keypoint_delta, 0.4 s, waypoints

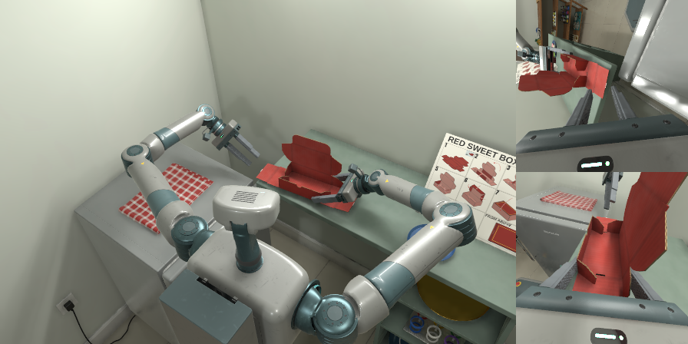R 127 1289 1193, -72 54 44, 52 0 86, 103. L -137 1257 1357, 68 63 -37, -67 74 2, 46. Base. Camera 1316, -6 70 71, 100 9 0

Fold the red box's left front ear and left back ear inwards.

R499439500504502504500502496 L497507499512504528494500485 B500500500
